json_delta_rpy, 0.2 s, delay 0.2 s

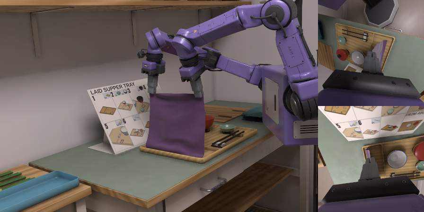R 582 -141 1053, 15 -10 -98, -60 -80 -1, 2. L 398 2 1053, -21 -27 -94, 57 75 -34, 2. Base. Camera 479 1437 1304, 5 -98 -20, -100 -4 -7

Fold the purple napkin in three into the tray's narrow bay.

{"right": {"position": {"x": -7.3, "y": -10.1, "z": -22.1}, "grip": 0.01}, "left": {"position": {"x": -7.6, "y": -10.2, "z": -22.5}}}
